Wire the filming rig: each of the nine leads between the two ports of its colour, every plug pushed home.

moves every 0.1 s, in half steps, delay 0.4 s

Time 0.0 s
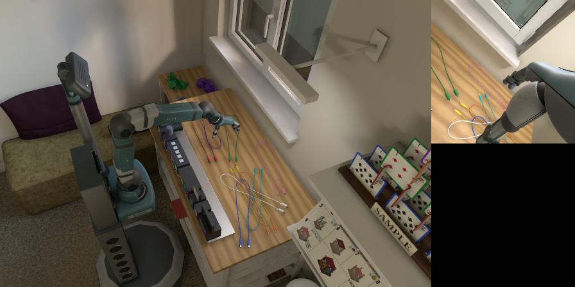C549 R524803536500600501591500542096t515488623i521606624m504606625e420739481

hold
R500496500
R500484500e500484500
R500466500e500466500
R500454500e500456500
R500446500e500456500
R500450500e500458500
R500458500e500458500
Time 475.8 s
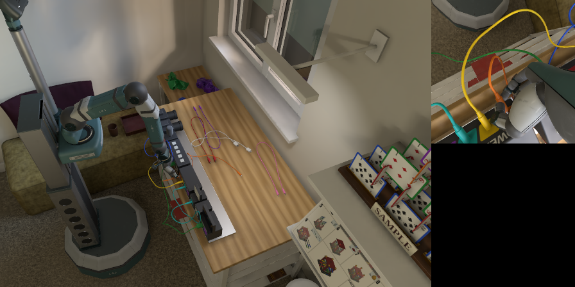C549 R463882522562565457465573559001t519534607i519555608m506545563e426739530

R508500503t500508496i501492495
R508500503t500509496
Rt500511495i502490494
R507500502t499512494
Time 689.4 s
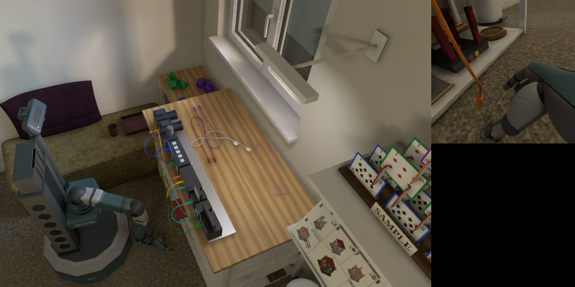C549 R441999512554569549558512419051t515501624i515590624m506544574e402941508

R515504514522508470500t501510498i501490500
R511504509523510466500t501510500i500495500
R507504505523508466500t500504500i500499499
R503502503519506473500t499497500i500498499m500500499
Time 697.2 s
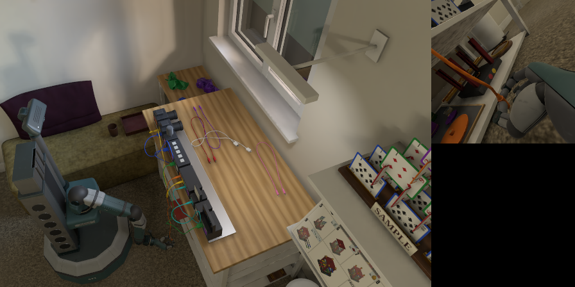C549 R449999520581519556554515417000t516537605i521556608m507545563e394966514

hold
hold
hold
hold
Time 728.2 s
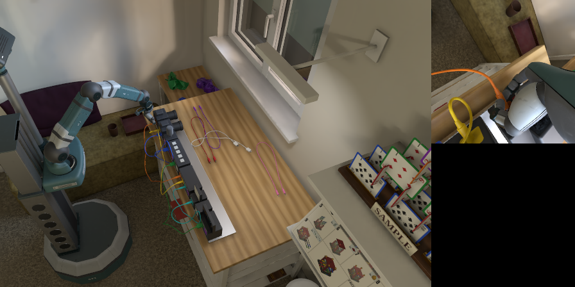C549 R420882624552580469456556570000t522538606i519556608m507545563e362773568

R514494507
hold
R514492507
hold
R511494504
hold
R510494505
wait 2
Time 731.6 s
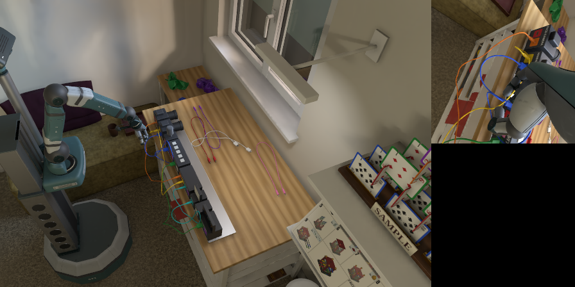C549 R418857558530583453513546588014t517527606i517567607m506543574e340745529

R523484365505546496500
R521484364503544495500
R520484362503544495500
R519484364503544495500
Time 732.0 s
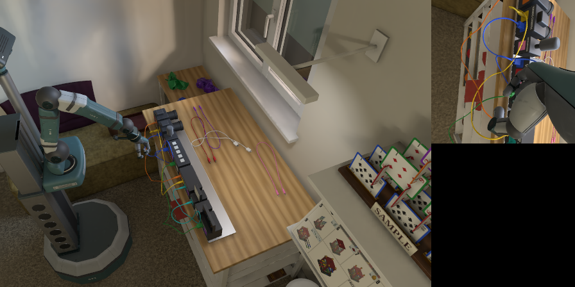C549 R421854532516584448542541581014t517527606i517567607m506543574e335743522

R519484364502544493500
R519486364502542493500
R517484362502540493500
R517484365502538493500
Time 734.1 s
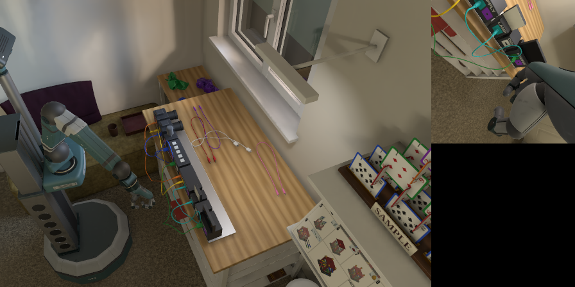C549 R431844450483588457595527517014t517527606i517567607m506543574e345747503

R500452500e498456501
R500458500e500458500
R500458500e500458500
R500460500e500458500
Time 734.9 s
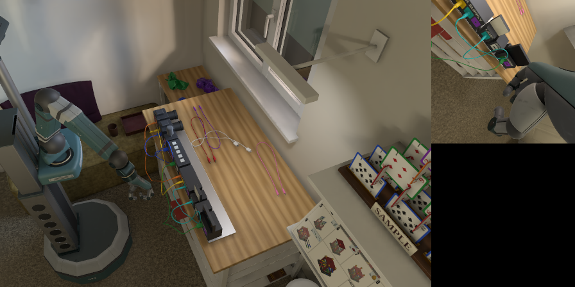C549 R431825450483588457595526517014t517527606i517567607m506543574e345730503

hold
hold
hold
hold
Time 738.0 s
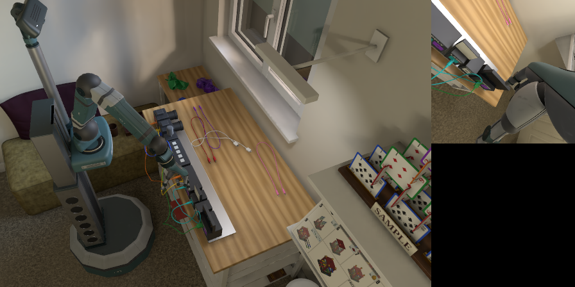C549 R473816463483588457595526517072t515488623i515606624m506543574e385719515

B512500500
B503500503
B499500510
B499500521
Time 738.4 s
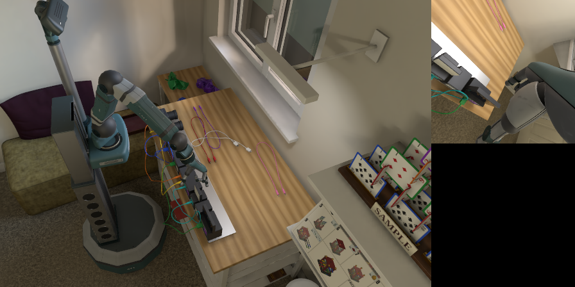C549 R492816468483588457595527517071t515488623i515606624m506543574e405719521

R503500503500500500500 B500500531
B501500540
B500500548
B500500556
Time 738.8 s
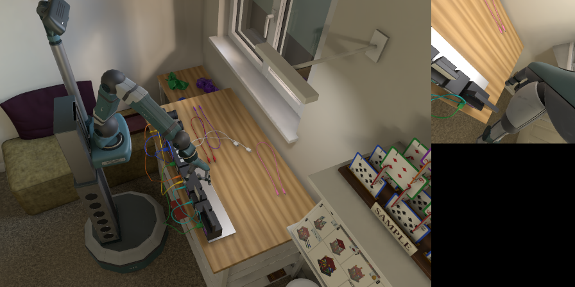C549 R493816470483589457595526518071t515488623i515606624m506543574e408719522

B500500562
R500500503 B500500568
B500500573
B500500577
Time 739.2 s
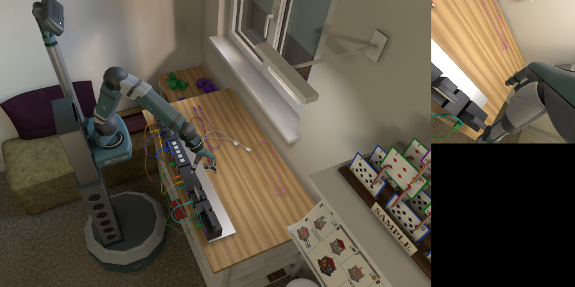C549 R501816488489589455592526530071t515488623i515606624m506543574e409719527

B500500579
B500500581
B500500582
B500500581
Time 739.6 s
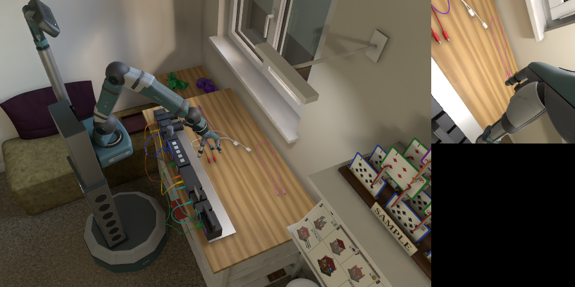C549 R507816518499589454583526549071t515488623i515606624m506543574e409719536

B500500578
B500500575
B500500570
B500500565
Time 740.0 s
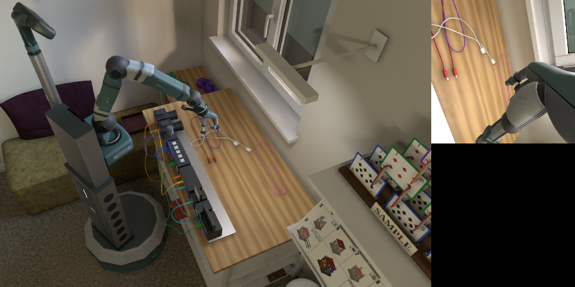C549 R507816552510589455569526568071t515488623i515606624m506543574e407719546

B500500558
B500500550
R502500499 B500500543
B500500534
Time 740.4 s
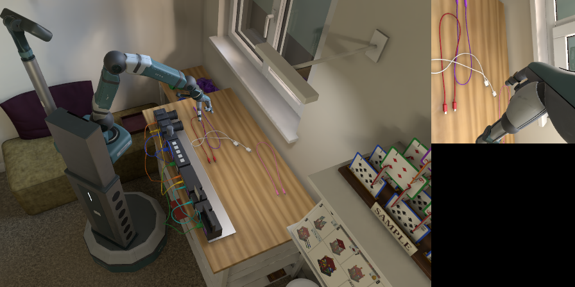C549 R500816579519589458554526580071t515488623i515606624m506543574e403719555

B500500525
B500500515
R502500499
hold
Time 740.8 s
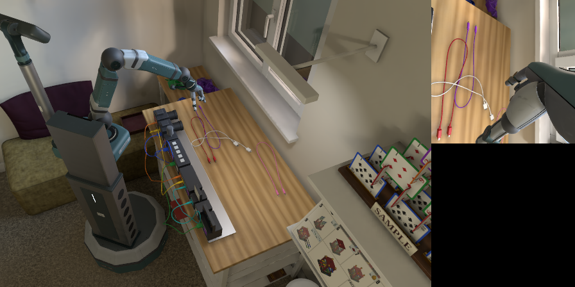C549 R491816599526589461541526587071t515488623i515606624m506543574e399719560

hold
hold
hold
hold
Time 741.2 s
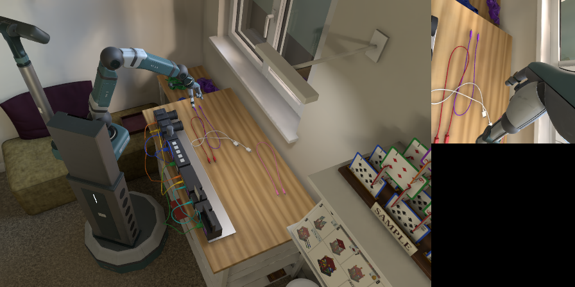C549 R488816606528588462537526589071t515488623i515606624m506543574e398719562

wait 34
R514512495502502499500t500514501i500485502
R533528489502504496500t500516501i500483502
R559548483502508493500t500514501i500485501
R581562477505512490500t500512500i500489500
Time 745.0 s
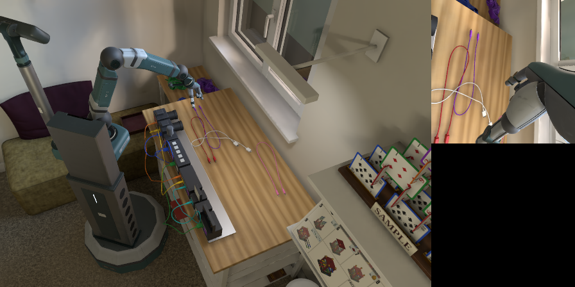C549 R488816605527588462537526589071t515488623i515606624m506543574e398719562

R595574472505512488500t500513500i500489500
R601576470505512485500t500513500i500489500
R601576470505512485500t500511500i500489500
R603576468505512485500t500499500i500499500
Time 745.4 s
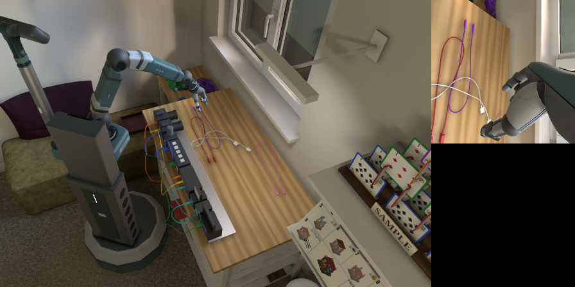C549 R497824603529588462542524588048t516504624i515589626m506543574e404722563

R604574470504510483500t500503499i500495499m500500498
R604574470505510482500t500502500i500496500m499500500
R602576471505508482500m500500501
R601576470504508483500t500504500m500500501
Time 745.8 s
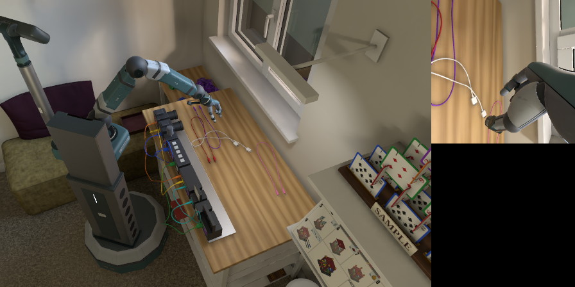C549 R519840597533587463552516584027t515518625i515575626m506543574e421733566

R592576472502506485500i500497499
R585578476502506487500t500507499i500493499m500500497
R574576481502506490500t500501500i499500500m500501500
R562572483502504493500i500502500m500500501
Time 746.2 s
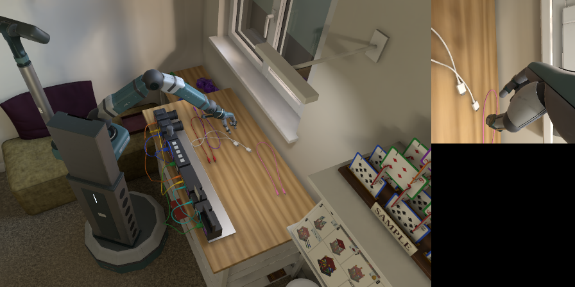C549 R541856590540584463559507581024t515519624i515572626m506543574e438750566

R545556487500502494500
R529536493
R513516497500502497500
hold
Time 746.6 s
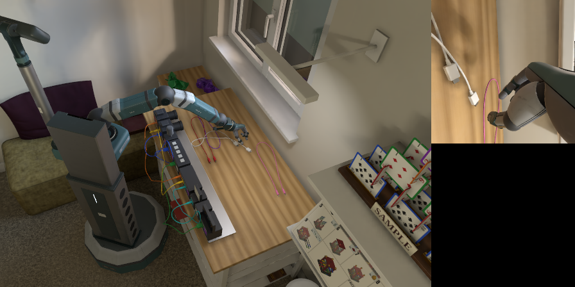C549 R559872585544581462563502578018t516524624i515569625m506544573e449772565

hold
hold
R500500503500500500500
hold
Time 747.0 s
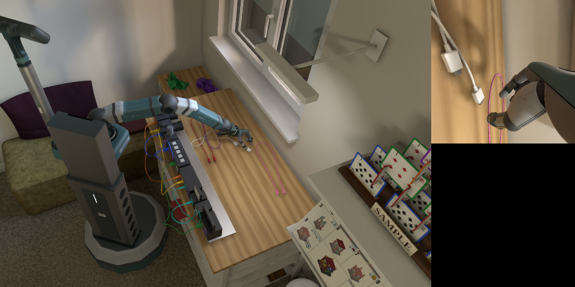C549 R564879584545580462564500577020t515522624i516571625m506543575e453785564

R500506503501502502500
R502514506504504505500
R503524513507506508500
R505532517508508509500
R503536513507506508500
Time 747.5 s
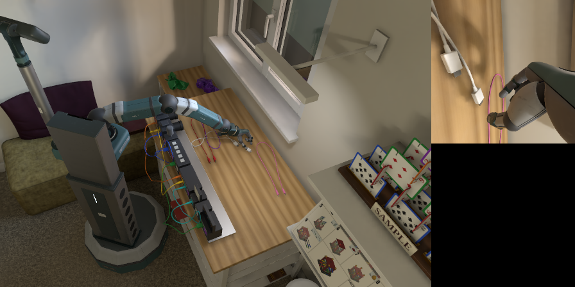C549 R564879584546580462564500577020t515522624i516571625m506543575e453785564

R502532509
R501526504503502500500
R500518503
R500510500
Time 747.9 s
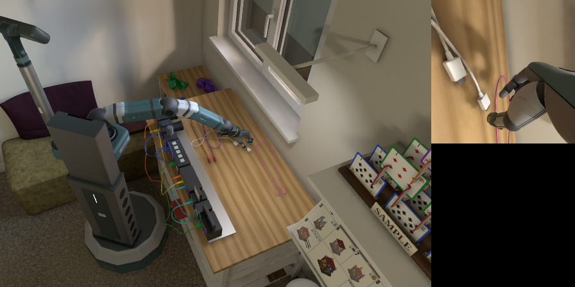C549 R565884586540584464567500574020t515522624i516571625m506543575e453791565

hold
hold
hold
hold
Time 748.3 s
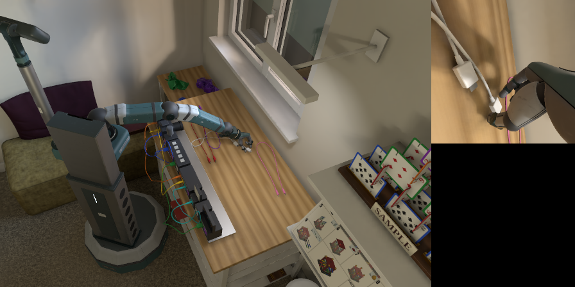C549 R565890587538586465568500573020t515522624i516571625m506543575e454798566

Rt500505500i500497500
hold
Ri500497500
Rt500504500i499497500
Rt500504500i499497500
Rt501504500i500496500
Rt501504500i500496500
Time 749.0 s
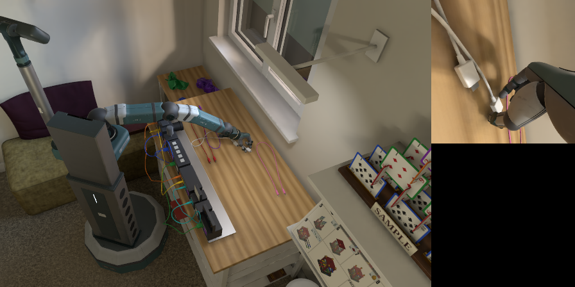C549 R565890587538586465568500573017t515525624i516569625m506543575e454798566

Rt501504500i500496500
Rt501504500i500496500
Rt501505500i501496500
Rt501503499i500498499m500500499
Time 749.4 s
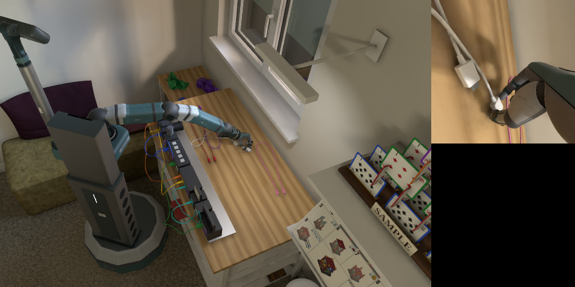C549 R565890587538586465568500573011t514529624i515566625m506543575e454798566

Rt501506498i501494498m500500497
R500502500499498498500t501506498
R498502501495494494500t501505499i500496499m500500497
R497504503491488489500m500500497
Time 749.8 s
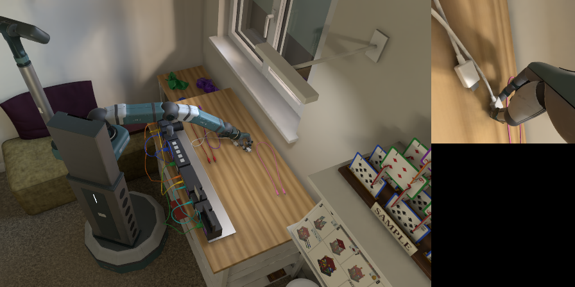C549 R565890587538586465568500573007t514531625i515563626m506543575e454798566

R497506503484482482500t501504499m500500497
R497508503480478475500m500500497
R495508504479478470500t501505499
R495510504479480470500t501506499i501495499m500500498
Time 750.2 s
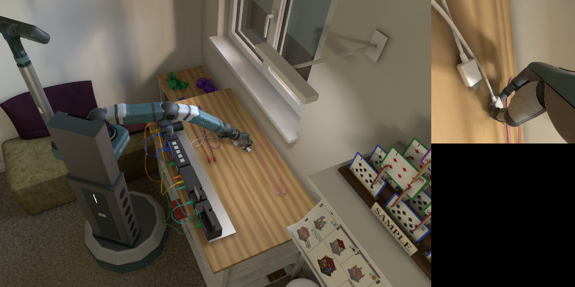C549 R565890587540584464567500574007t514532624i515563625m506544572e454798566

R497508503483484475500
R497506503488490481500t502507498i501494498m500501498
R498506501494494490500m500501498
hold
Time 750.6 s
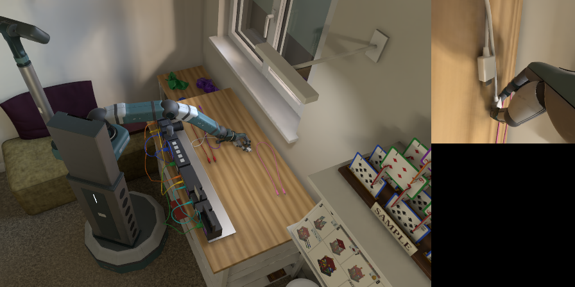C549 R565891588562568461554500584007t514531624i515563625m507544568e453796567

Ri501494499m500500498
R500502500500500500500
R498502501t502508498i501493498
Rt502512497i502489497
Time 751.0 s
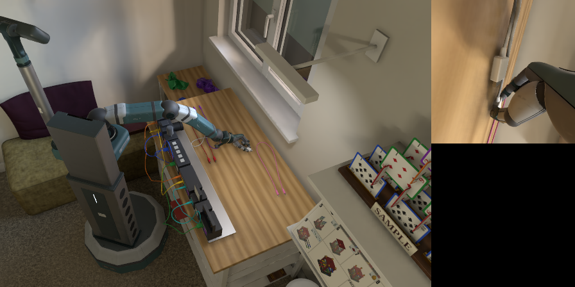C549 R565891588572557460548500588007t514532624i515563625m507545566e453797567

Ri502488497m500500499
hold
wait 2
R502496499
R502490499
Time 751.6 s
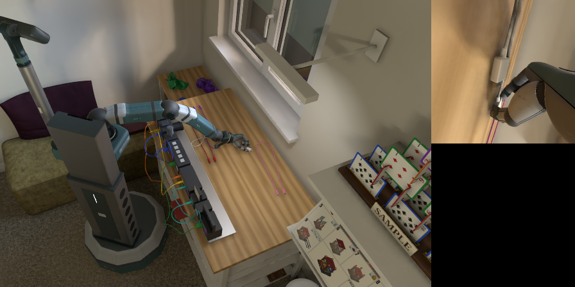C549 R565891588572557460548500588006t515532624i515562625m507545564e453797567

R499476498t501511497i501490497m500501499
R493462495t501507498i501494498
R481444487500502500500t501505499i501495499m500500501
R467434478
R452424467500504500500t501506498i501494498m500499502
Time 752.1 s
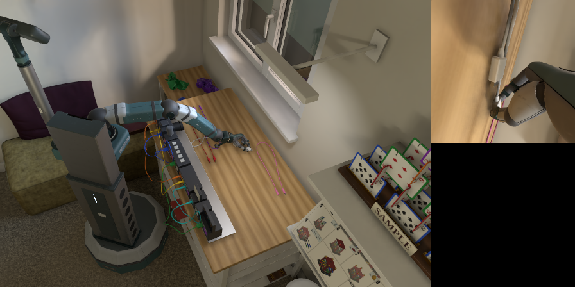C549 R565890588572557460548500588006t515532624i516562625m507545563e453796567

R439416458500504500500t501507498i501492498
R433412455500504500500t501509497i501491497m500500499
R432410453500506500500t501510497i501490497
R431410452501506502500t501511497i501489497
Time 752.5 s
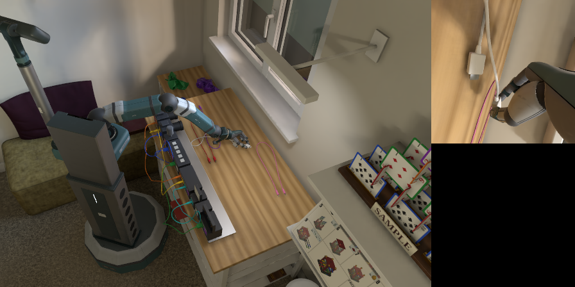C549 R562881586572557460549500587007t515532624i516563626m507545563e452782566

R432412450500506503500t501512496i502488496
R435414453498506501500
R442424458t501512497
R457442466500504500500
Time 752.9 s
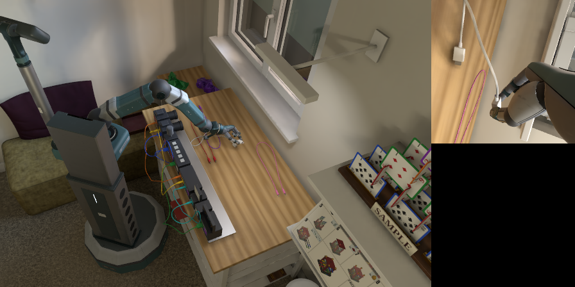C549 R549863578571557458551500586006t515532624i516562625m507544564e444758562

R473462476
R488482486t501511497i501491497
R498494494t500507498i500494498
Rt500505499i500496499
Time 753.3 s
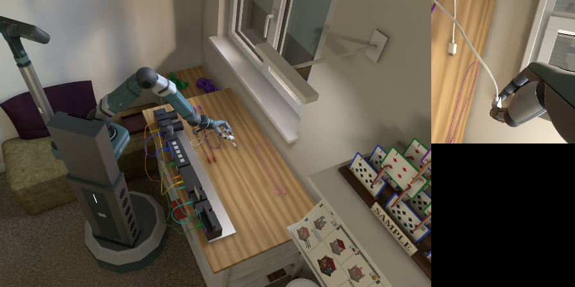C549 R532843568569557455554500584006t515532624i516562625m507545563e431739557

R502500499500500500500m500500501
Ri501495499m500500502
hold
B500500501
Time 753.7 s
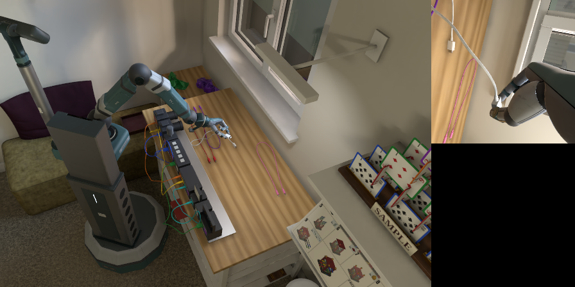C549 R529838565568557454556500583007t515532624i516562625m507545563e426734556

B497500508
B492500519
B486500533
R497498500 B480499546
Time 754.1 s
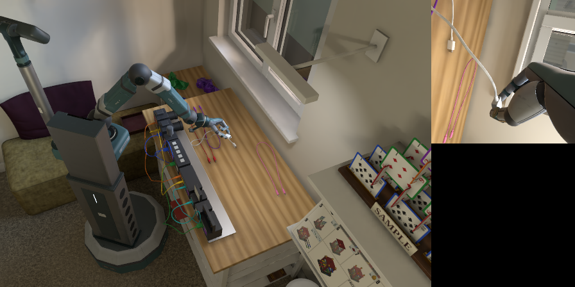C549 R529838565568557454556500583007t515532625i515563625m507544565e426734555

B475499557
R498500501 B472498565
B469498571
B468498574
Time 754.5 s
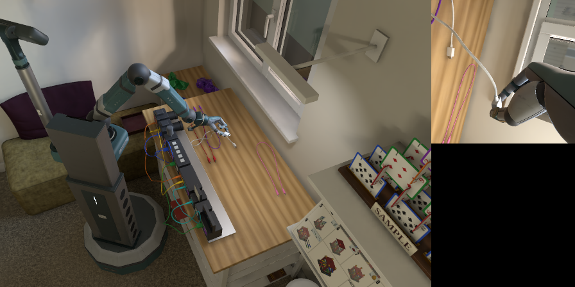C549 R526838570571557458551500586007t515532625i516563625m507545565e424734555

B468498574
B468498574
B470498570
B473498563
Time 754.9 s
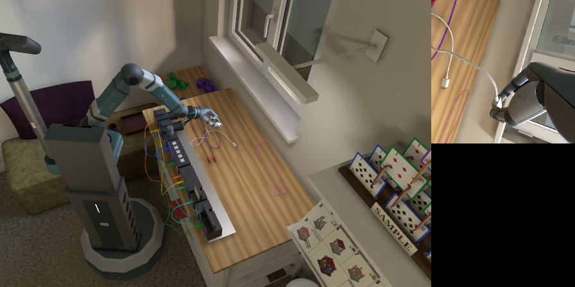C549 R514838589577557472534500594007t515532625i516563625m507545565e416734555

B477499553
B482499540
R501500502 B487499529
R500500500 B493499516
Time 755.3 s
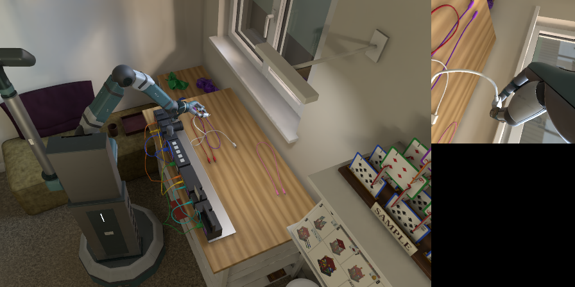C549 R496838606582557490512500599007t515532625i516563625m507545565e408734551

R502500499 B496500504
B493500499
B484500499
B474500500
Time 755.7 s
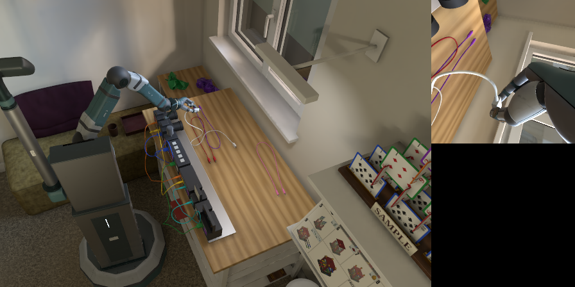C549 R483838614582557501499500600007t515532625i516563625m507545565e404734549

B466500499
B458500499
B452500499
B446500500
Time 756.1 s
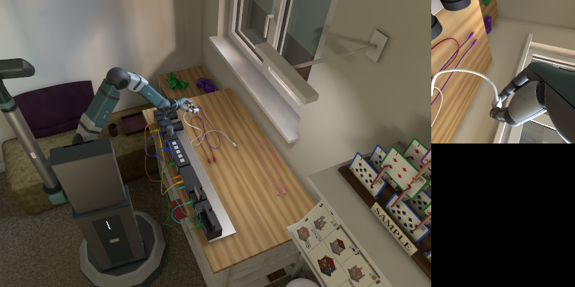C549 R484838612582557501499500600007t515532625i516563625m507545565e405734545

B440500500
B435500500
B433500499
B431500499
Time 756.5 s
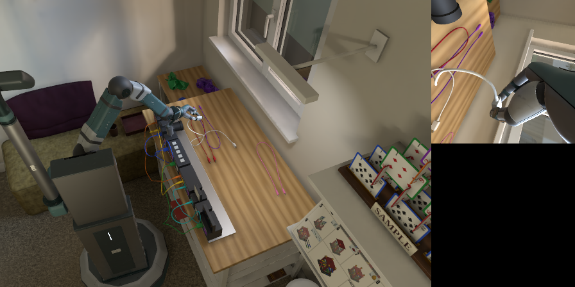C549 R489838598582557501499500600007t515532625i516563625m507545565e410734529

B430500500
B430500500
B431500500
B433500500
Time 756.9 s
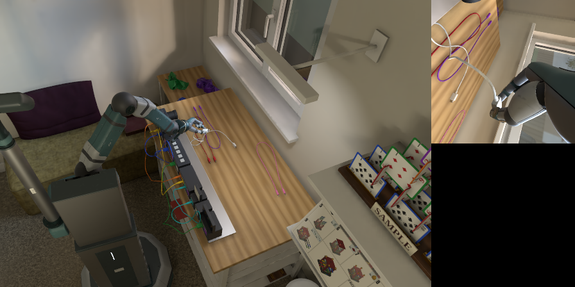C549 R497838572582557501499500600007t515532625i516563625m507545565e419734503

B438500500
B443500500
B448500500
B454500500
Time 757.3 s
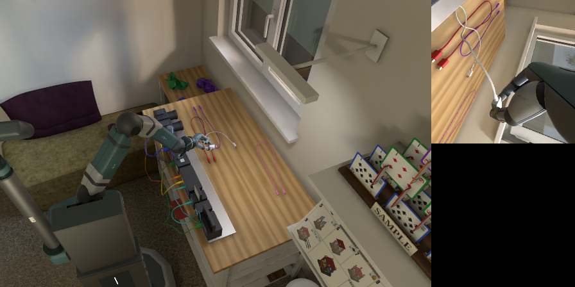C549 R509838540582557501499500600007t515532625i516563625m507545565e429734474

B461500500
B469500500
B478500500
B487500500
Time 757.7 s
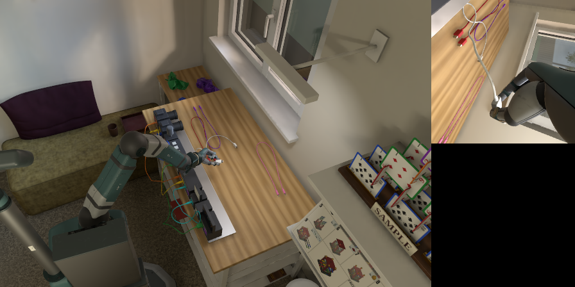C549 R517838516582557501499500600007t515532625i516563625m507545565e438734450

hold
hold
B500500500
hold
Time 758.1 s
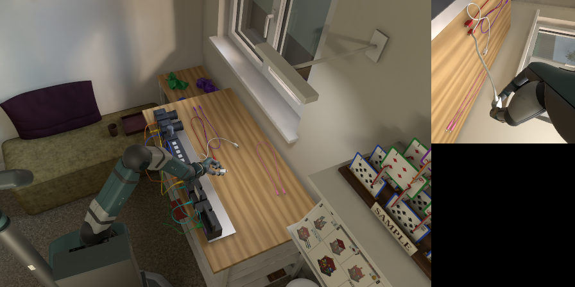C549 R521838504582557501499500600007t515532625i516563625m507545565e442734437

hold
hold
hold
hold
